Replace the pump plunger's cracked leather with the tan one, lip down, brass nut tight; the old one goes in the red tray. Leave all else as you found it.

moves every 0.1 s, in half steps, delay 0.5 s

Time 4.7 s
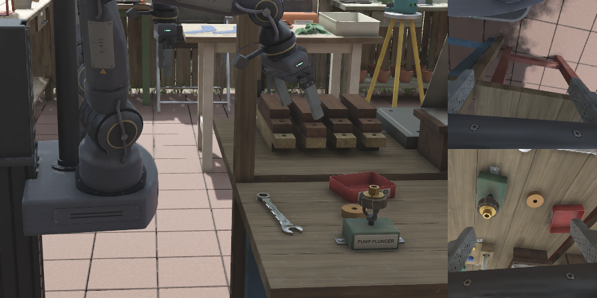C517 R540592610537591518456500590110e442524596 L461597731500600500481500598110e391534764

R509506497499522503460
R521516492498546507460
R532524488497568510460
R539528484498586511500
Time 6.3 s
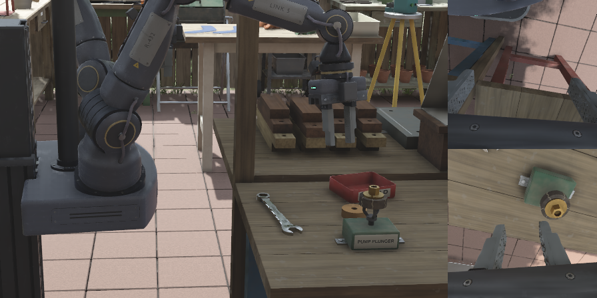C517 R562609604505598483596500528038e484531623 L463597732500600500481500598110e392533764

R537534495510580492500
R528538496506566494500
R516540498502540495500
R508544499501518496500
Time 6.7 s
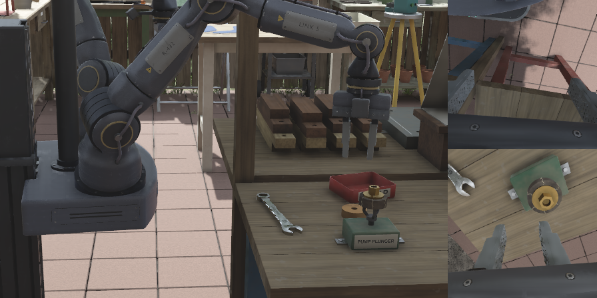C517 R572616603497600494590500457038e499542626 L463597732500600500481500598110e392534764

R502546499501506497500
R498542501502502499462
R497524499500500500500
hold
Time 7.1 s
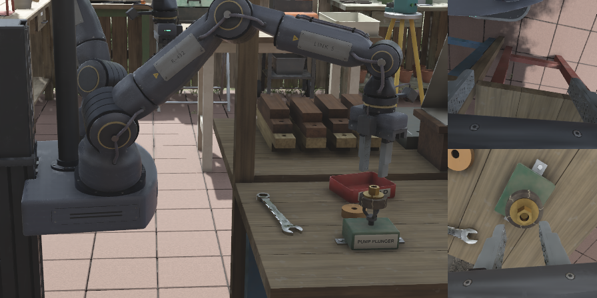C517 R578624602499600500560500420038e506549626 L463597732500600500481500598110e392534764

R498498501
hold
hold
hold
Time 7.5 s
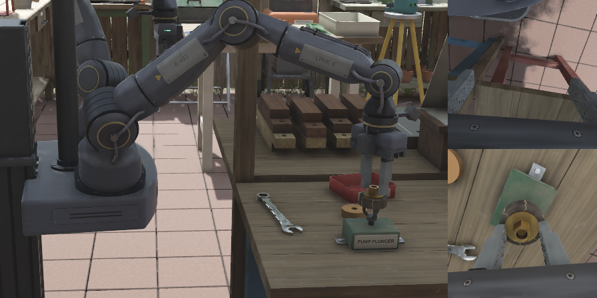C517 R579633602500600500558500418038e508551626 L463597732500600500481500598110e392534764

hold
hold
hold
R498498501500484500500
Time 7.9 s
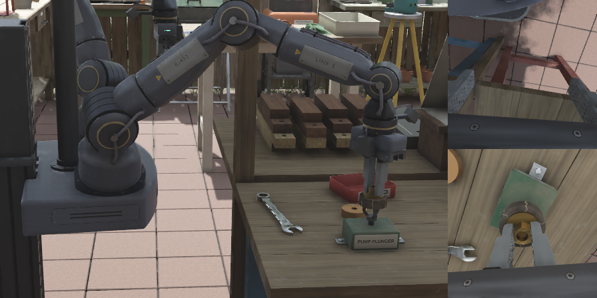C517 R578633602500600500558500419018e508551626 L462597732500600500481500598110e392534764

R498498501500466500500
R498498501499458498500
R498498501499462498500
R498498501500478500500
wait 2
R498498501500454500500
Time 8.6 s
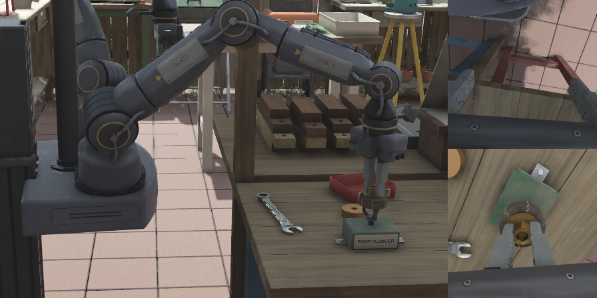C517 R579633602500600500570500429018e507551625 L463597732500600500481500598110e392533764

R498498501500408500500
R498498501500390500500
R496498501500390500500
R496498501500386500500
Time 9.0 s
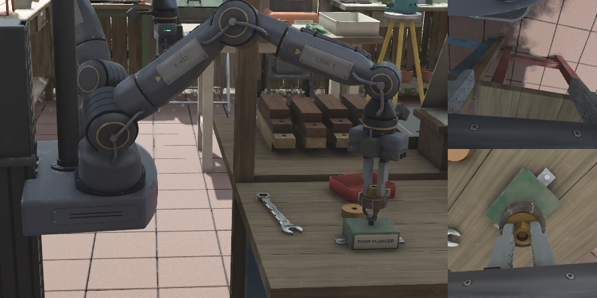C517 R579633602500600500579500439018e507551624 L463597732500600500481500598110e392534764

R496498501500388500500
R496498501500388500500
R496498501500390500500
R496498501500390500500
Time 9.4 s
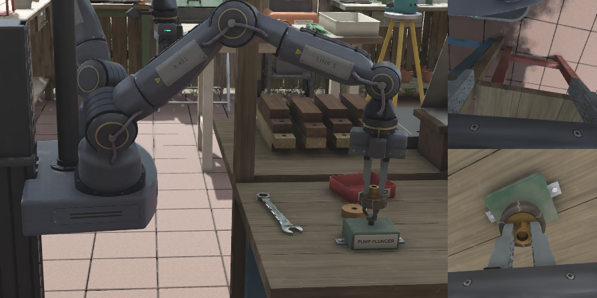C517 R579633602500600500600500498018e506550620 L463597731500600500481500598110e392533764

R496498501500388500500
R496498501500390500500
R496498501500388500500
R496498501500390500500
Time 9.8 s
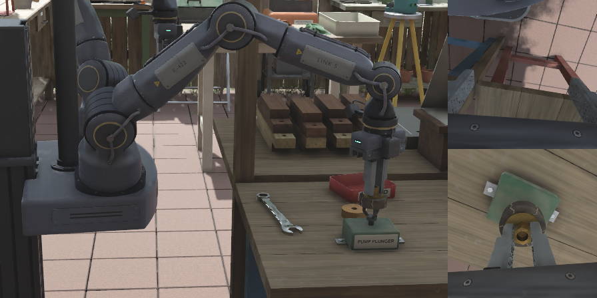C517 R579633602500600500569500572018e505550614 L463597731500600500481500598110e392534764

R496498501500388500500
R496498501500388500500
R496498501500388500500
R496498501500390500500
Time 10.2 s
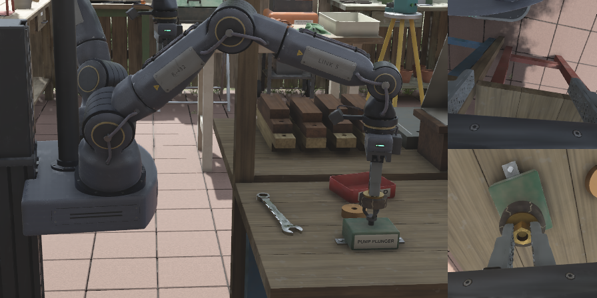C517 R579633602500600500494500600018e504550610 L463597731500600500481500598110e392534764

R496498501500386500500
R496500501500390500500
R496500501500388500500
R496500501500390500500
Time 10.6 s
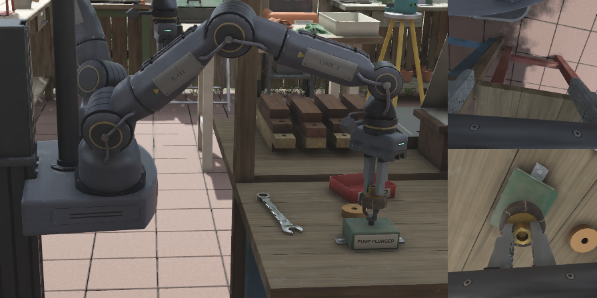C517 R579633602500600500423500564018e504551605 L463597731500600500481500598110e392534764

R496500501500396500500
R496500501500434500500
R496500501500474500500
hold
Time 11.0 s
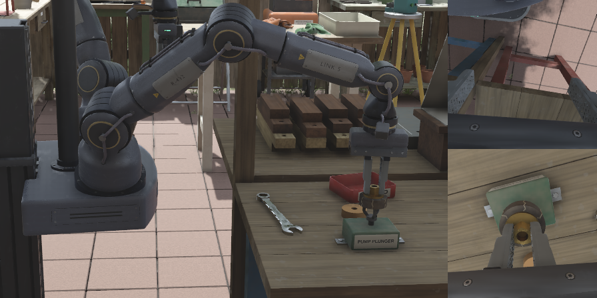C517 R579633602500600500401500487018e503552601 L463597731500600500481500598110e392534764

hold
R496500501500500500514
hold
hold
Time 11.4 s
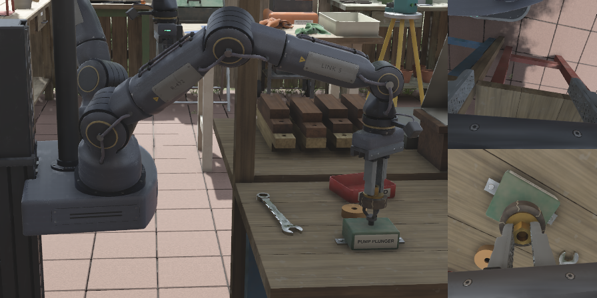C517 R579632602500600500426500433018e503553599 L463597731500600500481500598110e392534764

hold
hold
hold
R500496500500510500500
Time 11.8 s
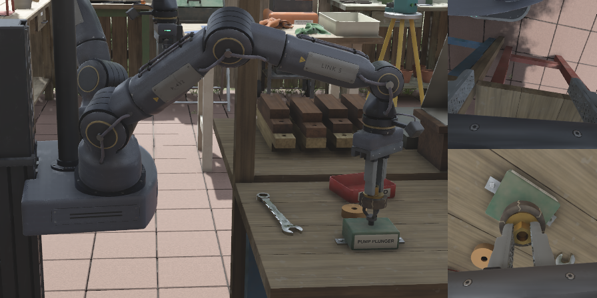C517 R579632602500600500427500432018e503553599 L463597731500600500481500598110e392533764

R500494500500550500500
R498494501500592500500
R496494501499612498500
R497496499500618500500
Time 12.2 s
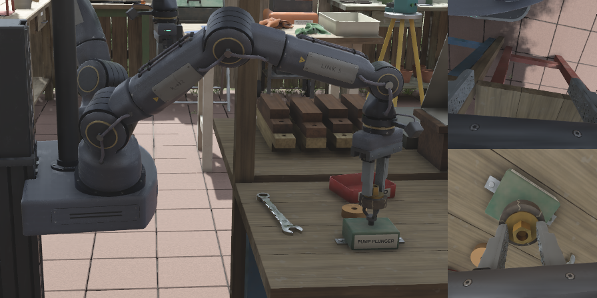C517 R578633602500600500426500432032e503553599 L463597732500600500481500598110e392534764

R497498499500618500500
R498500501500618500500
R498498501500618500500
R498498501500620500500
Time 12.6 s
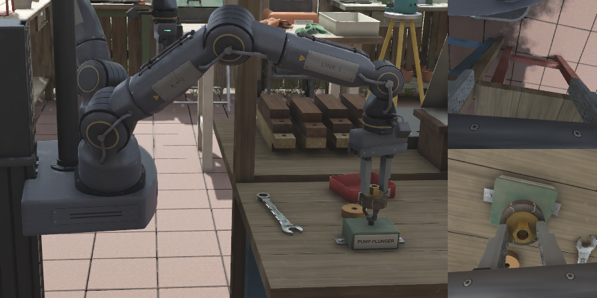C517 R578632602500600500402500483032e503552601 L463597731500600500481500598110e392533764

R497498499500618500500
R498498501500618500500
R498498501500616500500
R498498501500616500500
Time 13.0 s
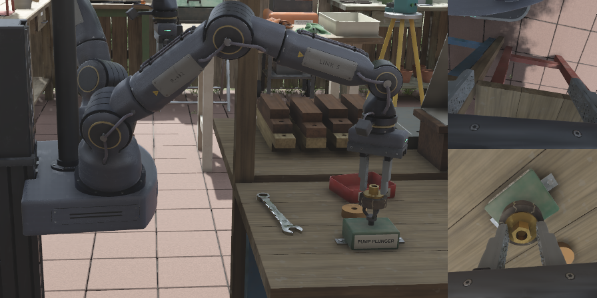C517 R578632602500600500423500564032e503551606 L463597732500600500481500598110e392533764

R498498501500618500500
R497498499500616500500
R497498499500618500500
R498500501499618498500
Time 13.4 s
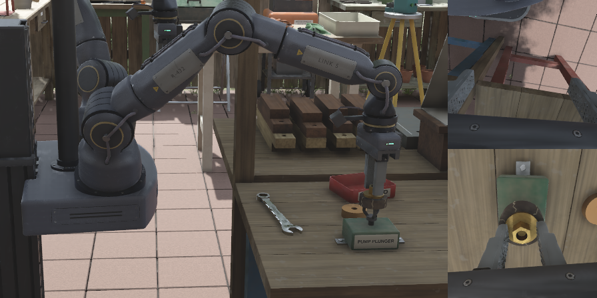C517 R578632602500600500500500600032e504550610 L463597732500600500481500598110e392533764

R498500501499616498500e505500532
R498498501500620500500
R498496501502618499500
R497498499502616499500
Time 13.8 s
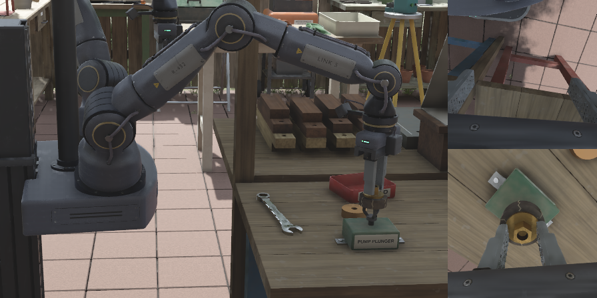C517 R578632602499600500577500564032e505549615 L463597732500600500481500598110e392533764

R497500499500616500500
R498502501500618500500
R498502501500618500500
R497502499500612500500
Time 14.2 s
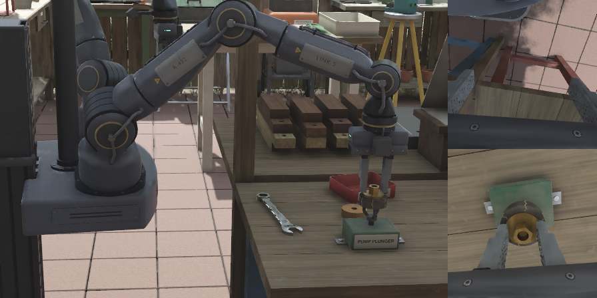C517 R578632602500600500598500482032e506550621 L463597732500600500481500598110e392533764

R499500498500568500500
R498500501500524500468
R498498501
hold
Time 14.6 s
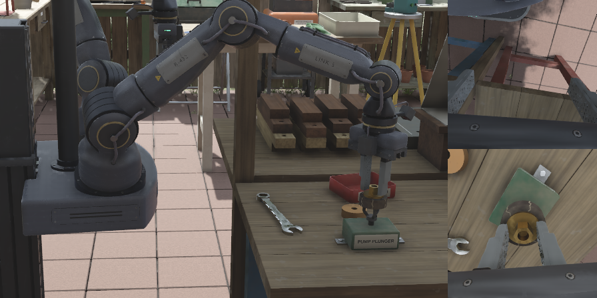C517 R578632602500600500549500413032e507551627 L463597732500600500481500598110e392533764

hold
hold
hold
R498498501500492500500
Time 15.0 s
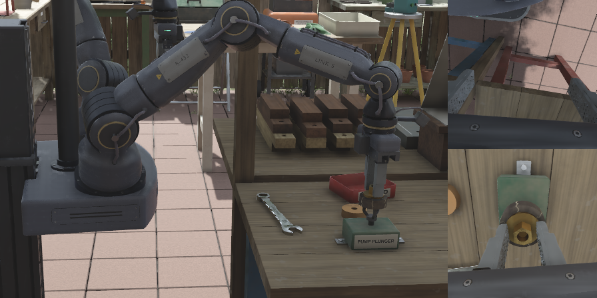C517 R578633602500600500521500402032e508552628 L463597732500600500481500598110e392533764

R498498501500452500500
R498498501500408500500
R498498501500384500500
R498498501500380500500
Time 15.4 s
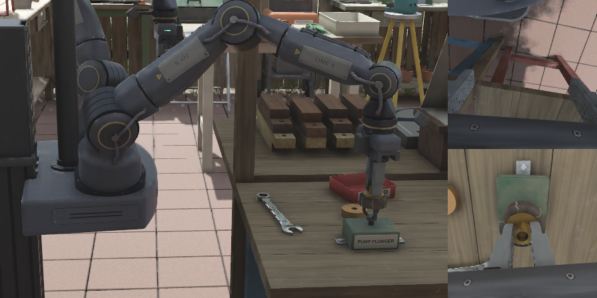C517 R578633602500600500521500402018e508552628 L463597732500600500481500598110e392533764

R498498501500382500500
R498498501500382500500
R496498501500384500500
R496498501500384500500
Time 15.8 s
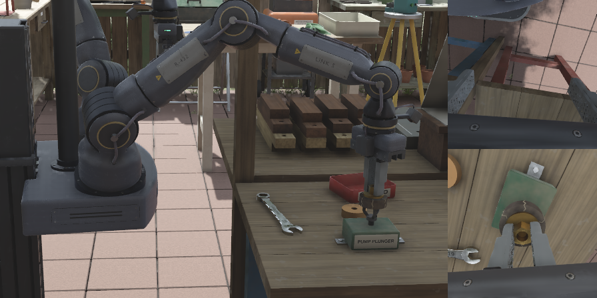C517 R578633602500600500570500429018e507551625 L463597731500600500481500598110e392533764

R496498501500384500500
R496498501500384500500
R496498501500384500500
R496498501500382500500
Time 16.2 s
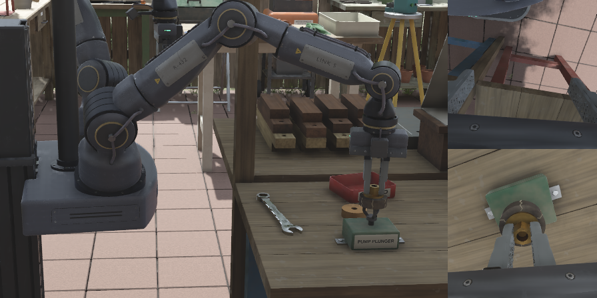C517 R579633602500600500600500508018e506550619 L463597731500600500481500598110e392533764

R496498501500382500500
R496498501500380500500
R496498501500382500500
R496498501500380500500
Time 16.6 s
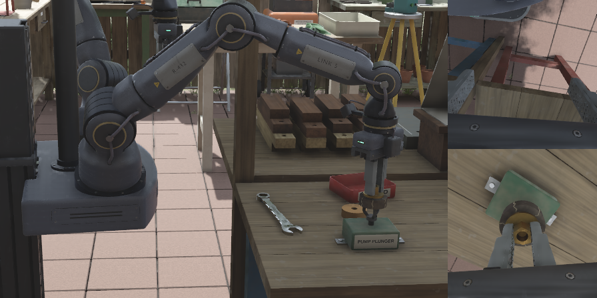C517 R579632602500600500558500581018e505550614 L463597731500600500481500598110e392533764

R496498501500382500500
R496498501500382500500
R496498501500382500500
R496498501500380500500
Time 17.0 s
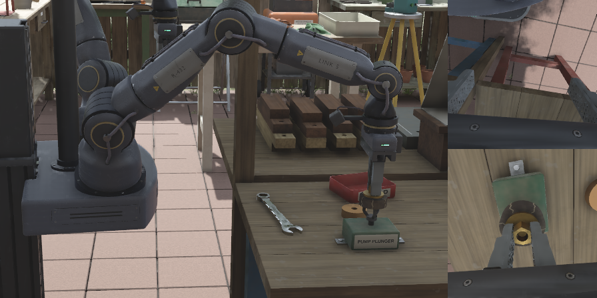C517 R579632602500600500475500597018e504550609 L463597731500600500481500598110e392534764

R496498501500384500500
R496498501500384500500
R496498501500382500500
R496498501500390500500
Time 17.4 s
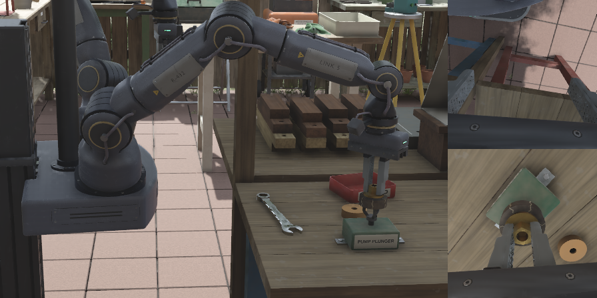C517 R579632602500600500409500543018e503551604 L463597731500600500481500598110e392534764

R496498501500428500500
hold
hold
hold
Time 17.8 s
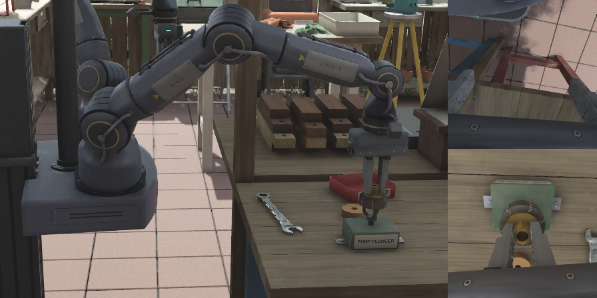C517 R579632602500600500409500459018e503553600 L463597731500600500481500598110e392534764

R498500501500500500514
hold
hold
hold
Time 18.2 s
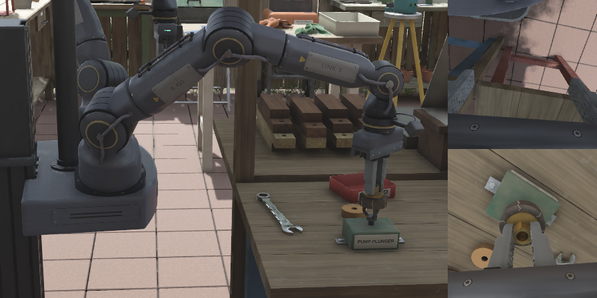C517 R579632602500600500426500432018e503553598 L463597731500600500481500598110e392533764

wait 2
R498496501500526500500
R498492501500572500500
R497492499500606500500
R498496501499616498500
R498498501500618500500
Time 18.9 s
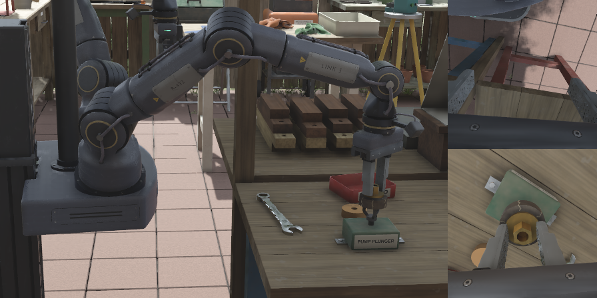C517 R579632602500600500426500433032e503554598 L463597731500600500481500598110e392533764

R498498501500616500500
R497498499500618500500
R496498499500618500500
R498498501500620500500
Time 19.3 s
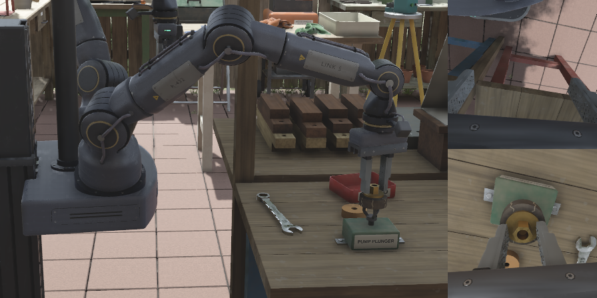C517 R579632602500600500401500483032e503552602 L463597732500600500481500598110e392533764

R498498501500620500500
R498498501500616500500
R498498501500616500500
R497498499500618500500
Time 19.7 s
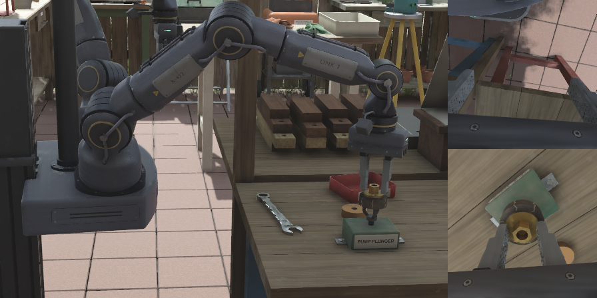C517 R578632602500600500423500564032e503550606 L463597732500600500481500598110e392533764

R497498499500618500500
R498498501500618500500e505498530
R498498501499616498500
R498498501499618498500
